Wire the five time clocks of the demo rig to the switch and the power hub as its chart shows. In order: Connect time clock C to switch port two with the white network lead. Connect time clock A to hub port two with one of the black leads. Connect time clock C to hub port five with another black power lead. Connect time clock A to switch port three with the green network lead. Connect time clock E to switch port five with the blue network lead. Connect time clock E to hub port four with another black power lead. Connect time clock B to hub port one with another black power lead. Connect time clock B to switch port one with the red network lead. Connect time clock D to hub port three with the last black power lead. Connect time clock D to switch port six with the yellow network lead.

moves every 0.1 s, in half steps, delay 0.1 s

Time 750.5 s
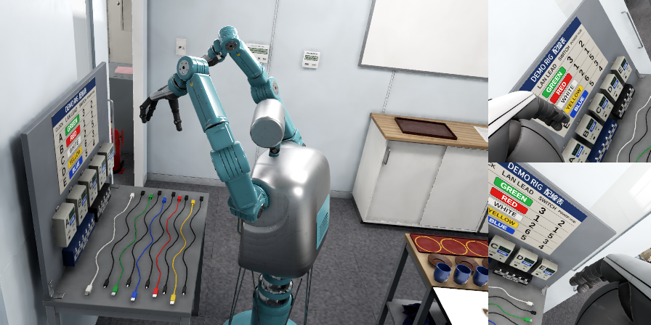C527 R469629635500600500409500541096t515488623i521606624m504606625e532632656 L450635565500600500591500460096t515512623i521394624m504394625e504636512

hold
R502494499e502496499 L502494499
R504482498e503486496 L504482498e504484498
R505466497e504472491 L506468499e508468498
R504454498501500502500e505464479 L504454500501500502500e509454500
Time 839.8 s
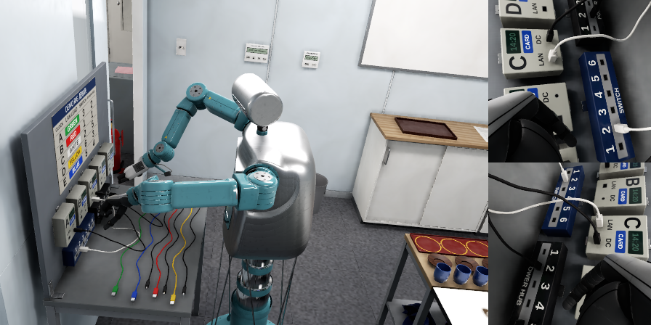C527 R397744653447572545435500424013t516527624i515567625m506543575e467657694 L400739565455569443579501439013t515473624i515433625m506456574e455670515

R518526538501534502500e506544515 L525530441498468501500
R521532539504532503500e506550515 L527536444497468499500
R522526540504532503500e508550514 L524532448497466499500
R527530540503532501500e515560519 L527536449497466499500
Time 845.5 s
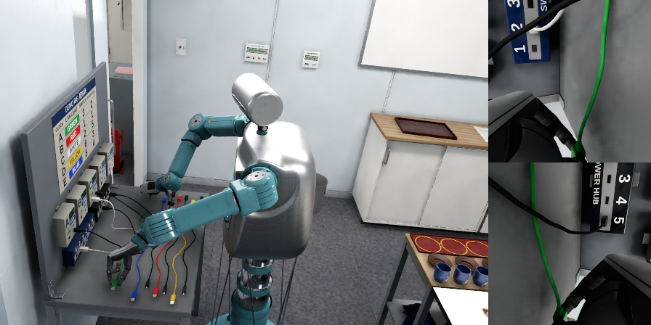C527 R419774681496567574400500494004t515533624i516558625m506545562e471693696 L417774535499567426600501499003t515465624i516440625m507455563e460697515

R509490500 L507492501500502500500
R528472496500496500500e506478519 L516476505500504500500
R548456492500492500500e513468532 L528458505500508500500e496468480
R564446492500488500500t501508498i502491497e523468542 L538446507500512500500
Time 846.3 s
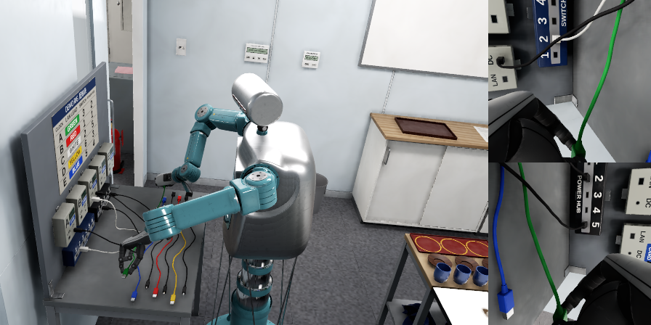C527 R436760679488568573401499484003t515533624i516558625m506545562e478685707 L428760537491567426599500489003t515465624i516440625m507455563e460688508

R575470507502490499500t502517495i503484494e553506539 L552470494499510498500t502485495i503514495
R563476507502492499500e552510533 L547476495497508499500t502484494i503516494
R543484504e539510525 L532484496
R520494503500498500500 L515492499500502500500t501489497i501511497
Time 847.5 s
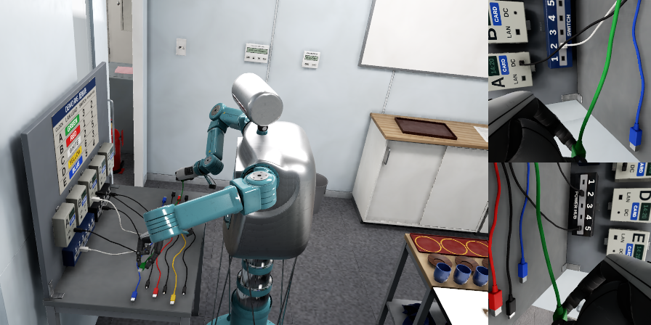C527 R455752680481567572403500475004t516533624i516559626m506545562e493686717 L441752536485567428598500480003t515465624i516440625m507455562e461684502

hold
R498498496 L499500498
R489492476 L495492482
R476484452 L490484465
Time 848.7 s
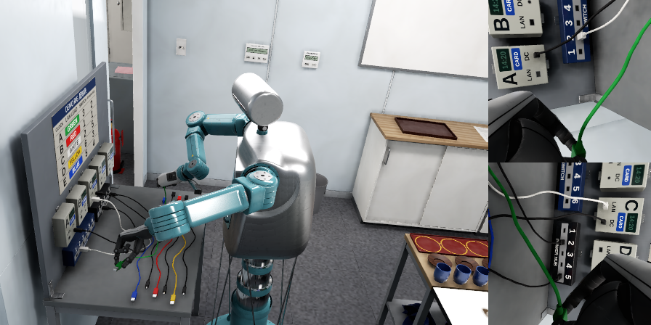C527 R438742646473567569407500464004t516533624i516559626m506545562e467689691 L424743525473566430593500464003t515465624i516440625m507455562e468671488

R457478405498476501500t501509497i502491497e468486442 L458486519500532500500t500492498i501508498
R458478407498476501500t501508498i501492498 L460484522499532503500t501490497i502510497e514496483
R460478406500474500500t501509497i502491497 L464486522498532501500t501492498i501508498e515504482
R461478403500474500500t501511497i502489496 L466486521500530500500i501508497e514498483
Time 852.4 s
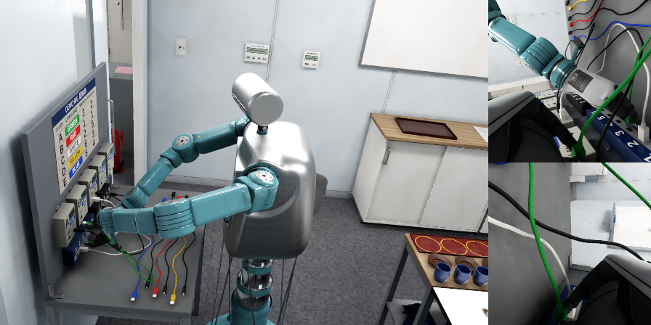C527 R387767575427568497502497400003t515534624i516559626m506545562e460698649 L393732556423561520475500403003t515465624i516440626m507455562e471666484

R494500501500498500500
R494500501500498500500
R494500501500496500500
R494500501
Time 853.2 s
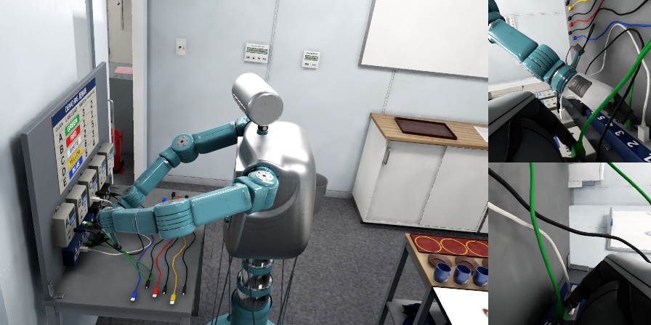C527 R385767576427568494505496400003t516534624i516559626m506545562e460697647 L393732556423561520475500403003t515465624i515440626m507455562e471666484

R496500502502498499500t501517494i503482493m500500501
R495500503504496500500t503528488i506471486m500500502
R489500504505494502500t504537481i508463478m500500501
R484500504505494502500
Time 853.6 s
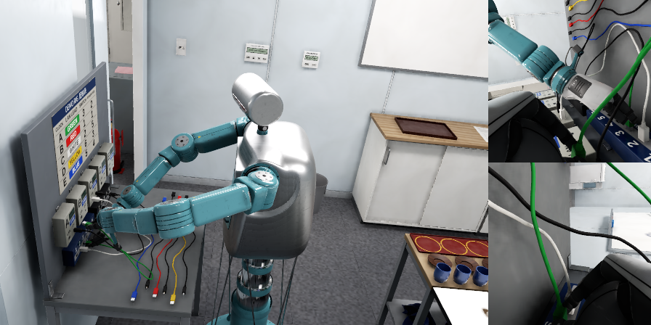C527 R385767576427568494506498400002t516535624i516558626m507545563e459695646 L393732556423561520475500403003t515465624i515440626m507455562e471666484

R482500505503494501500t503537481i508462478
R483498507i508462477m500500499
R481498508
R480496509
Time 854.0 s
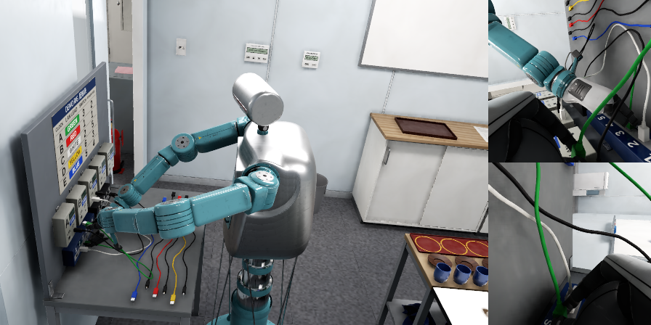C527 R383767576427568491511499401001t517536623i516558626m507545563e459694642 L393731556423561520475500403003t515465624i515440626m507455562e471666484

R481496508
R481498506
R485502501
R484502504e506512490
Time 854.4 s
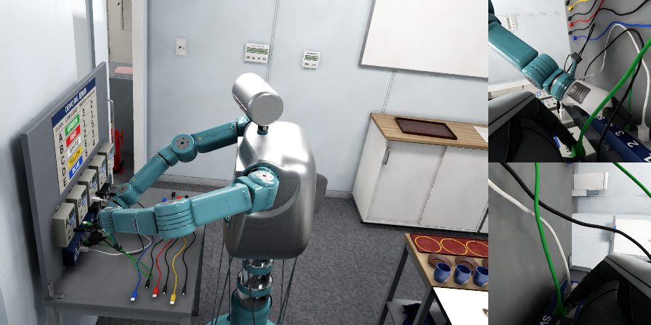C527 R382767576428568491511499401001t518535624i516558626m507545563e459694641 L393732556423561520475500403003t515465624i516440626m507455562e471666484

R483504507e505512493
R484502509e504506495 L496502500500500500500
Re503504496
R489502506500506500500
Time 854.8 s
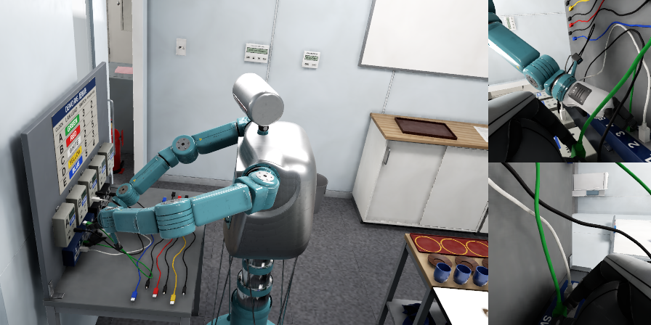C527 R382767576428568491512499401001t518535624i516558626m507545563e460695640 L393731556423560520475500403003t515465624i515440626m507455562e471666484

R494502501498508501500
R496502500498510501500 L497502499
R496502500498510501500
R496500500498506501500
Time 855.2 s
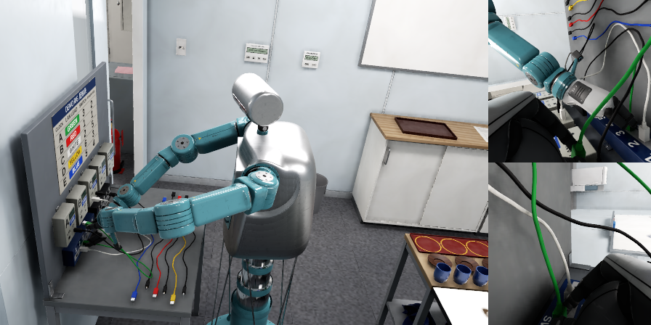C527 R382767576427568494507498400001t517535624i516558626m507545563e459695642 L393731556423560520475500403003t515465624i515440626m507455562e471666484

hold
hold
R498500501t503529487i506470485
Rt501510497i502489496
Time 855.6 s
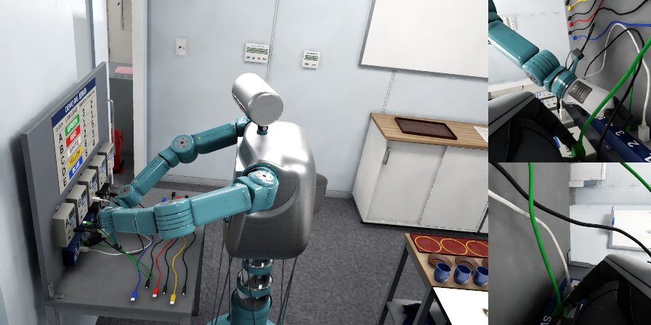C527 R382767576427568495505497400001t517535624i516558626m507545563e460695643 L393732556423560520475500403003t515465624i516440626m507455562e471666484

R498500501t500499500i500501500
R498498501t500499500i500501500
R503496501t500499500i500501500
R507494501t500498500i500501500
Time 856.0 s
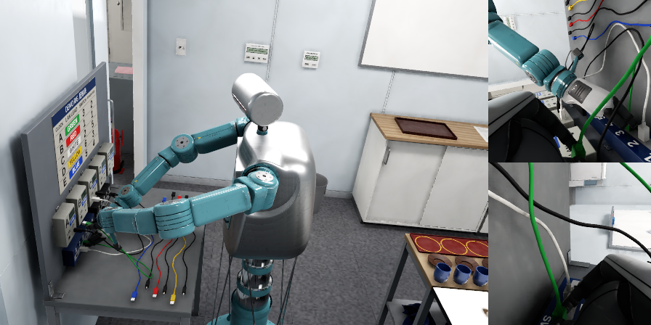C527 R382766576427568495505498400005t517533624i516560626m507545563e459695643 L393732556423560520475500403003t515465624i515440626m507455562e471666484

R521484500t500495499i500505499m500500502 L506496494500496500500
R536472499t499493500i499507499 L514494488499492498500
R551452497t498496500m500499507 L519492485500488496500
R560438497500498500500i499502500m500499504 L523494483499484494500
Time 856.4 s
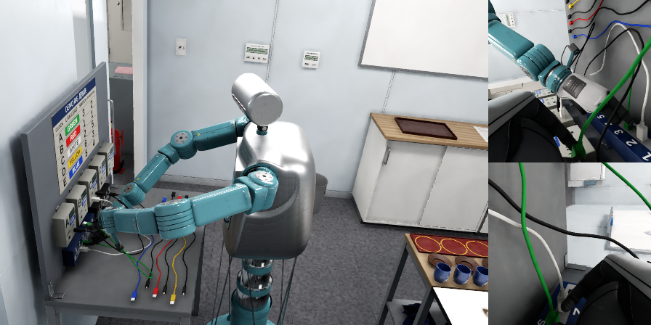C527 R386763576427568495504498400012t517528624i516565625m507545564e458693650 L394731554423561518477500403003t515465624i515440626m507455562e472665483

R564428492499492503500m500499507 L519500480499484494500
R564426488500486504500m500500505 L512508480500486496500
R557422480501484506500m500500505 L498518483500486496500
R547418474501484506500 L484526484500488496500
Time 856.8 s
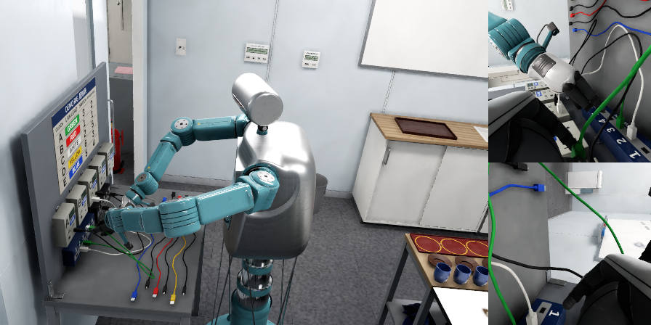C527 R400748574426566491510497401014t515527624i515567625m507543572e456683662 L398731550424564509488500401003t515465624i515440626m507455562e475662480

R535416467501484506500 L477526487498490496500
R520414462501484506500 L475520488498490496500
R501416456498484505500 L477514492501492497500
R484420454498482505500 L478510494501494497500
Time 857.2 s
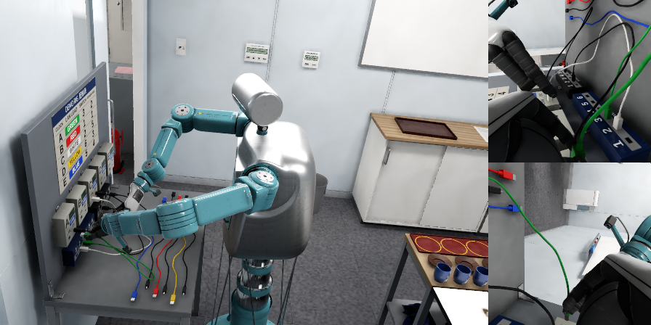C527 R407730567424563483521499402014t515527624i515567625m507543574e454669662 L394736547425566502497500400003t515465624i515440626m507455562e473664482

R462430459500484504500 L479506495
R449442469498484505500 L482504501t501492498i501508497
R448456476498486505500i500503501 L485502501t502490497i502510497
R455468484500490504500i500501500 L487502500t501493498i501507498
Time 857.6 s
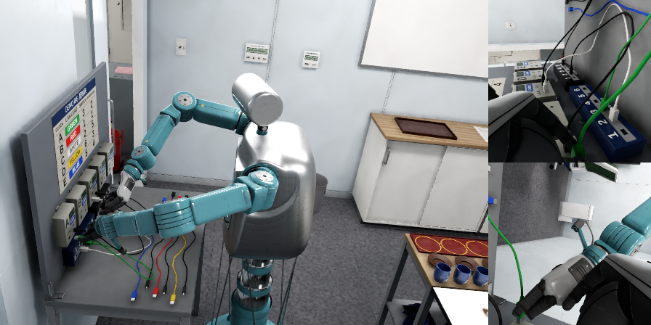C527 R401715558424559473533499406013t515527624i515566625m507543574e456654652 L389738546426567501499500400003t515465624i516440625m507455562e471666484

R472482490499494503500
hold
hold
hold
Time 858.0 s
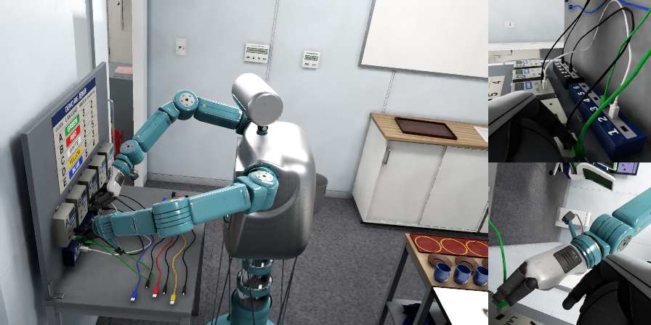C527 R394711556425558469538500408014t515527624i515567625m507544574e457650645 L388738546426567501499500400003t515465624i516440625m507455562e470666486

hold
hold
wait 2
L496500500502498499500
L493500499503498496500
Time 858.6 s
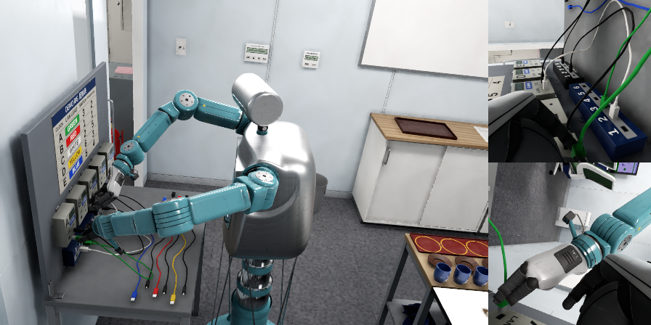C527 R394711556425558469538500408014t515527624i515567625m507544574e457650646 L388738546426567501499500400003t515465624i516440625m507455562e470666485

L493500499502498495500
L493498499502498495500
L493500499501498497500
L494500501
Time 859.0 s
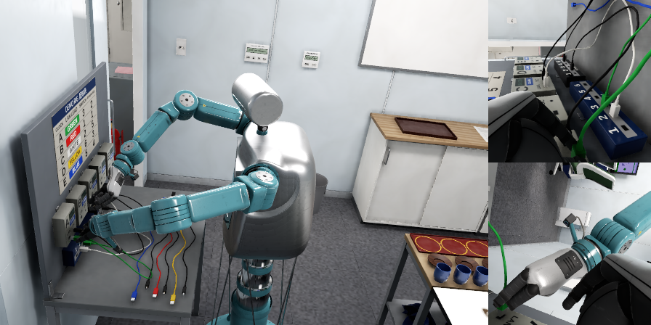C527 R394711556425558469538500408014t515527624i515567625m507544574e457650646 L386738546428570500501502400003t515465624i516440625m507455562e469665487

L493500499
L493500499500502500500
L495502498500504500500
L495500498500504500500
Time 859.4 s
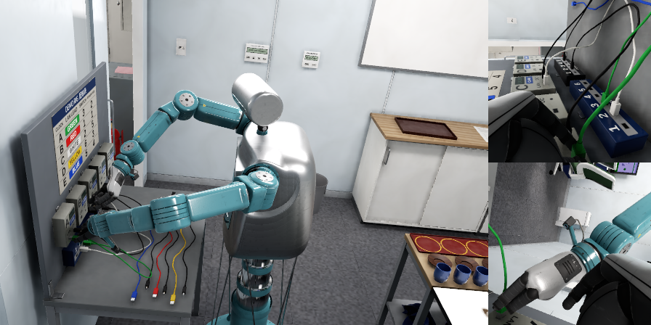C527 R394711556425558469538500408014t515527624i515567625m507544574e457650646 L385738546428570501500502400003t515465624i516440625m507455562e468665488

L495500498t501492498i502508498
Lt501490497i502510497
Lt501489496i502512496
Lt501487496i502513495
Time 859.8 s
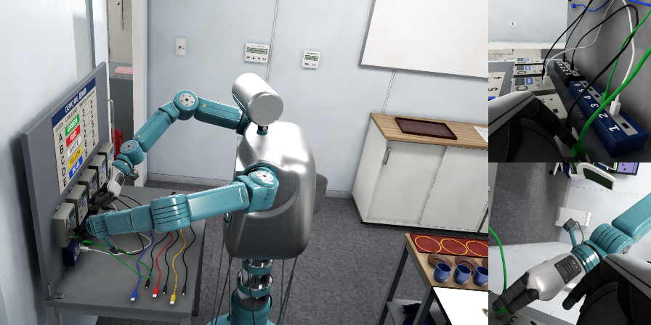C527 R395711556425558469538500408014t515527624i515567625m507544574e457650646 L384738546428570502499502400002t516465624i516440626m507455562e468665488

L496500500t501482494i502518493m500500501
L493500499496504500500t503470486i505529485
L487500498494508501500t505463480i507536479
L485498497496506500500
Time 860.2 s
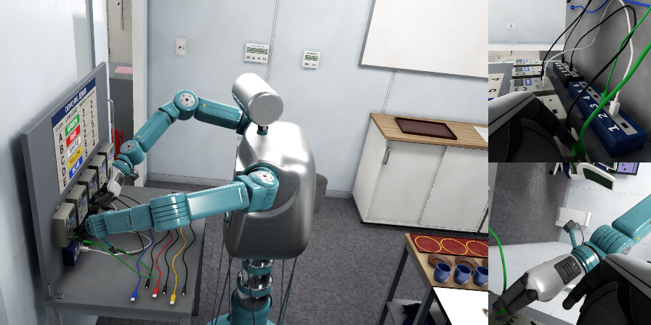C527 R395710556425558469538500408014t515527624i515567625m507544574e457651646 L384738546428570502497500400001t516464624i516441625m507455563e467665489

L483498498497504499500
L482498496498502501500
L481500494t503464481m500500499
L481498494
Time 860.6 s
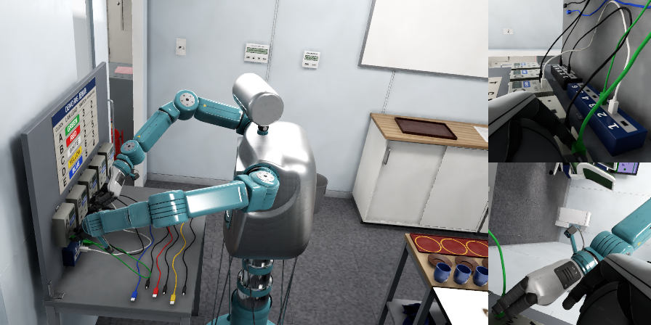C527 R395710556424558469538500408014t515527624i515567625m507544574e457650646 L382738546429570504493498400000t517463624i516441625m507455563e466664491

L481496494
L480498497
L484502500
L485502497
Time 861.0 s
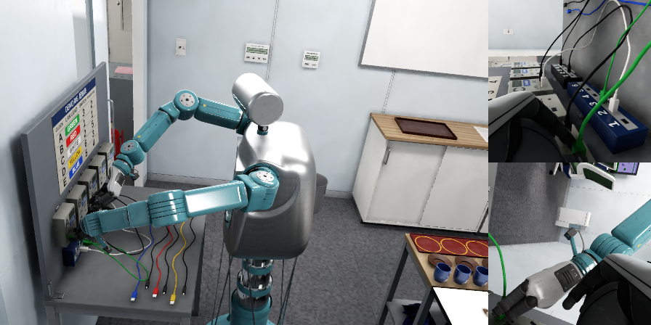C527 R395710556424558469538500408014t515527624i515567625m507544574e457650646 L381738546429570504493498400001t517463624i516441625m507455562e465665492

L484504495
L484502495
L484500495
R496502500 L489500497501496502500
L493500499501492502500
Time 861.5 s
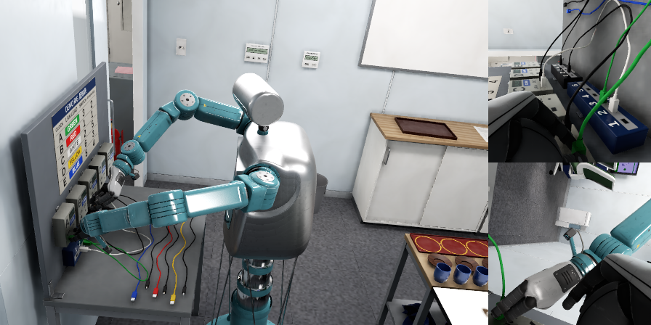C527 R395710556424558469538500408014t515527624i515567625m507544574e457651646 L381738546429570504493499400000t517463624i516441625m507455562e465665492

L494500501503490501500
L496500500503490501500
L496500500503494501500
hold
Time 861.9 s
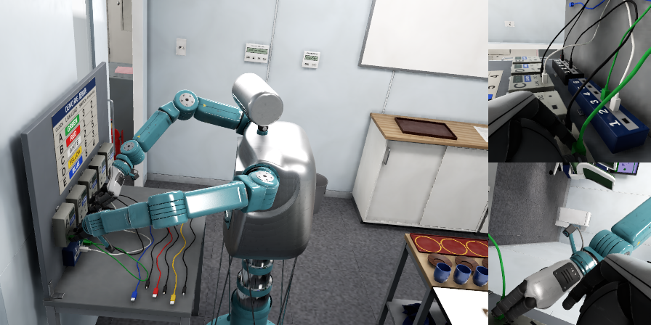C527 R395710556425558469538500408014t515527624i515567625m507544574e457650646 L382738546429570501499500400001t516464624i516441625m507455562e466665491

hold
R500508516500510500500 Lt501481493i503520492
R499514532502522499500 L496498500t501500500i500501500
R501518543501528497500 Lt500501500i500499500
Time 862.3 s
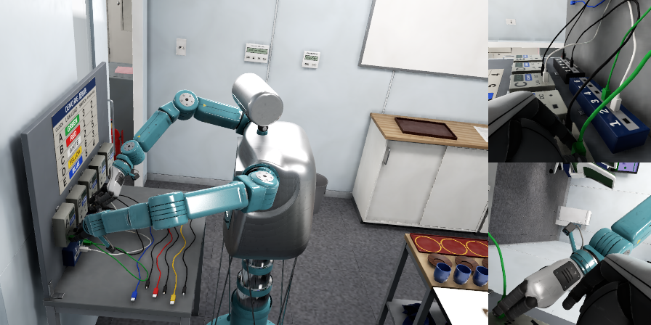C527 R395711558423558473533500406014t515527624i515567625m507544574e456652649 L382738546429570501499501400001t516464624i516441625m507455562e466665491

R501518547501528497500e495514541 L497498499t500501500i500498500
R503518551501530497500e498514542 L500496500t499501499i500498499
R507518551501530497500 L506492499t499502500i500498500
R508518553501530497500 L522482499t499507500i500494500m500501504
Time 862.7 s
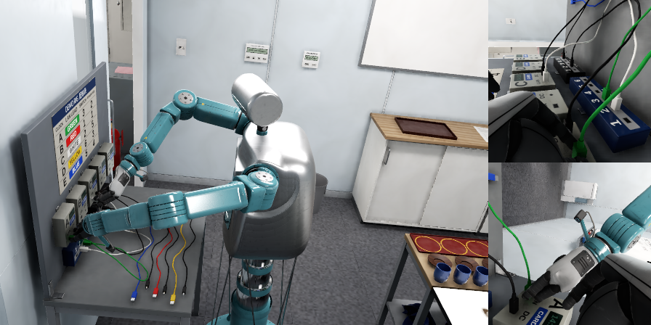C527 R395715568420559488515500401014t515527624i515567625m507544574e455654656 L381738546429570501500501400005t516467624i516438625m507455562e466665491

R509518554501530497500 L535476497500496500500
R512516555499530498500 L527472483500484500500i499497500m500500506
R516518558499530498500 L514470467501470502500t500501500i499500500m499500506
R515516560501530497500 L509470458501464502500m499500506
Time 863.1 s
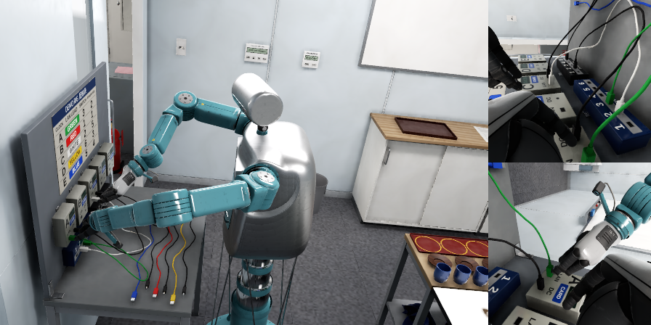C527 R397718580421561505493500400014t515527624i515567625m507544574e456659665 L387733544428570497505501400014t515473624i516433625m507456567e470659487

R517516559501530497500e505502525 L512472455500462500500m500500502
R518516558501530497500 L516478455498462501500m500500502
R522516561501530497500 L522484454498462501500m500500502e524492478
R523516563499532498500 L529492452498462501500e533514464
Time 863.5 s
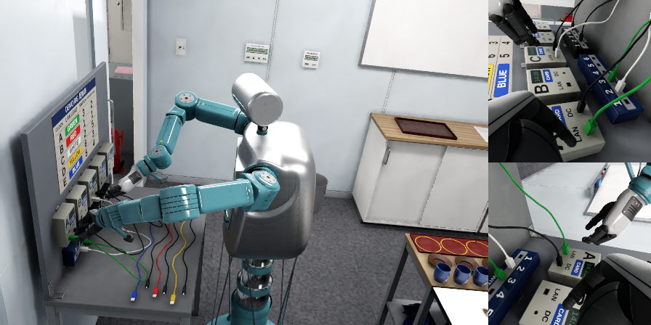C527 R401722595426562525468500405014t515527624i515567625m507544574e457661672 L390726533432569475535501406013t515473624i515433625m506456572e476653481

R525516562499532498500 L533500452500462500500m500500502e531528465
R529518562501530497500e503506510 L537506450498462501500e533538464
R532518562501530497500e505510522 L539508451498462501500e533544468
R532514562499530498500e507516526 L544510451498462501500e532544471
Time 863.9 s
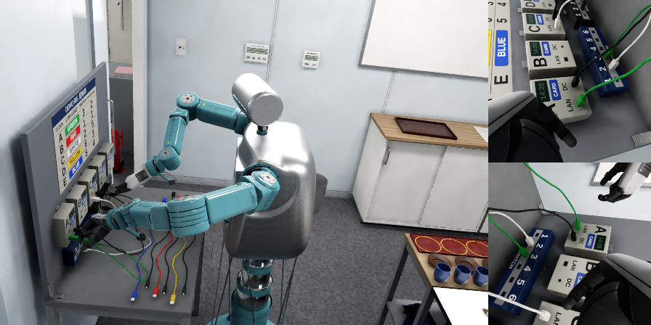C527 R407726607433563538450500413014t515527624i515567625m507544574e458663676 L397726523440568459557501418013t515473624i515433625m506456574e481658475

R535516563498530496500e508516523 L547512452498462501500e529534475
R536516562498530496500e507514521 L548516451498462501500e524524482
R538516561499530498500e507514521 L551516452498462501500e518514488
R541516562499530498500e508514519 L556516453498462501500e517512489
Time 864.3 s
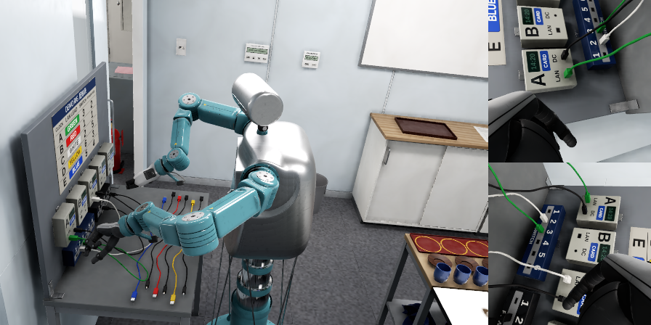C527 R414729621444565551433500426014t515527624i515567625m507544574e459666682 L407729512453568443577501437013t515473624i515433625m506456574e488666470

R543516561499530498500 L561516453498462501500e516514491
R547516556499526498500 L564516454498462501500e516512491
R547518549499522498500 L566518459499464498500
R545518541 L566518471499472498500
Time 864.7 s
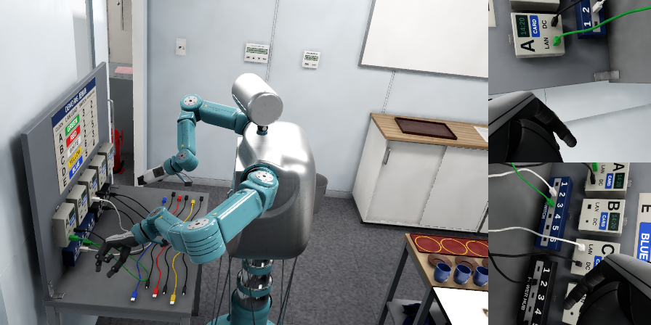C527 R424732635456567560419499442014t515527624i515567625m507544574e461669687 L420732501470567432592501461013t515473624i515433625m506456574e492669467

R541516530 L559518483499480498500
R525508516 L536510491
R509504504
hold
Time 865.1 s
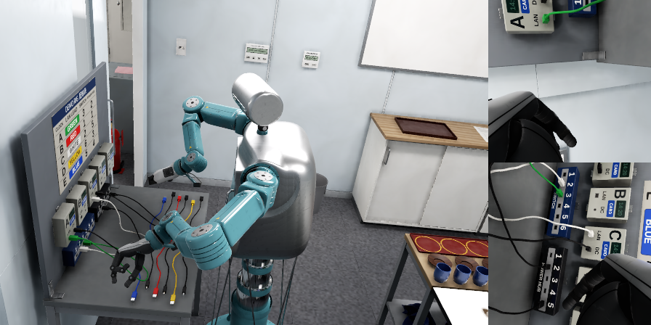C527 R433735641460567562416499446014t515527624i515567625m507544574e464672691 L433735497481567428597500475013t515473624i515433625m506456574e495671465

hold
R500498500
R499488498e518540520 L501490502e514518497
R499472498e542572534 L501472502499500503500e528528494
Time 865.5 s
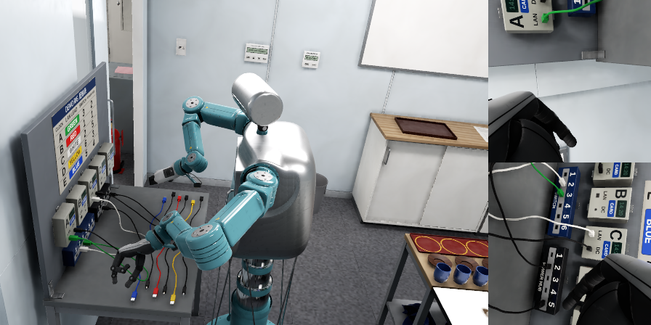C527 R433735641460567562416500446014t515527624i515567625m507544574e464672691 L433735496481567428597500475013t515473624i515433625m506456574e495671465

R501458502e554576532 L502458499e536520494
R501454502501500502500e556566519 L501456497e531512499
R499464503e558560507 L499464498500500500500e526510502
R498480501e558564498 L497480499e523518505
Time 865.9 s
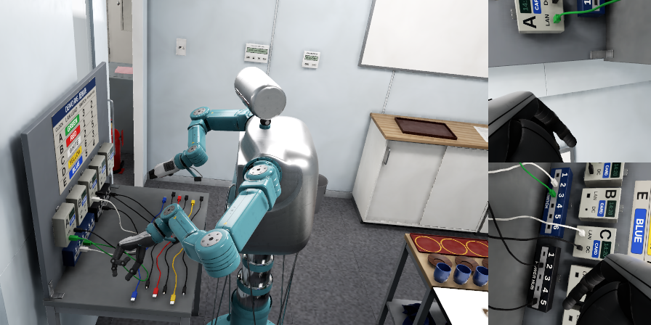C527 R433727641460567562416500446014t515527624i515567625m507544574e474686697 L433728497481567428597501475013t515473624i515433625m506456574e502675464

R498496501e543556495 L498494501500500500500e516524505
Re519530497
hold
hold
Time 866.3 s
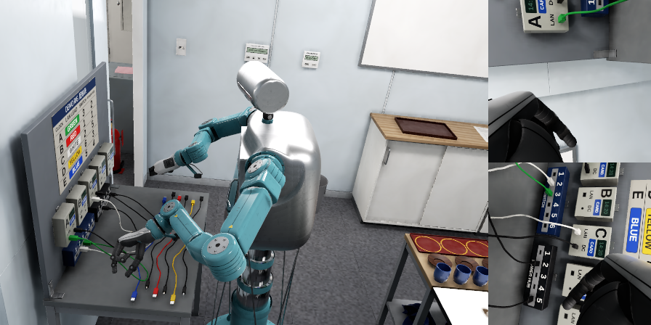C527 R433725642460567563416500446014t515527624i515567625m507544574e482697696 L433725497481567428597501475013t515473624i515433625m506456574e505679465

L502498499
B500497500
L500500500 B500487500
B500473500
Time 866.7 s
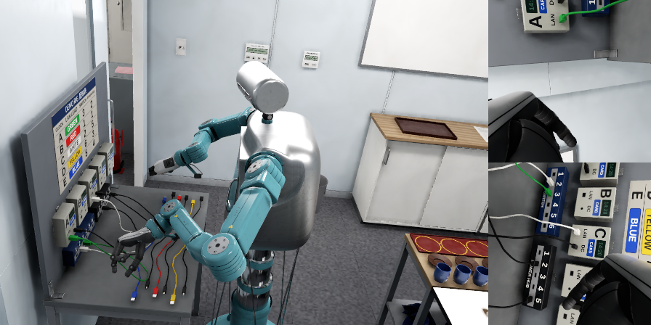C527 R433725642460567563416500446014t515527624i515567625m507544574e482697698 L433725497481567428597501475013t515473624i515433625m506456574e505679467

B500460500
B501450501
B501444501
B501442501
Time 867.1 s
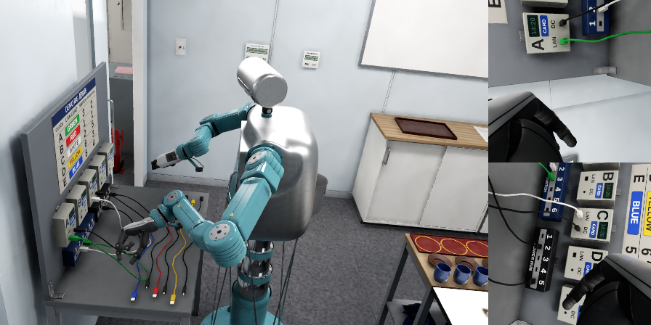C527 R433725661460567563416500446014t515527624i515567625m507544574e482697719 L433725516481567428597501475013t515473624i515433625m506456574e505679488

B501443500
B501448500
B501457501
B500468501
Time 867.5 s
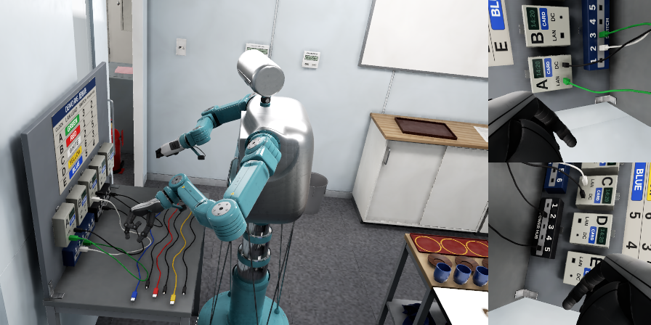C527 R432725684460567562416500446014t515527624i515567625m507544574e482697738 L433725539481567428597501475013t515473624i515433625m506456574e505679507

B500481500
hold
hold
R492512473500508500500 L496524484500498500500 B500500500
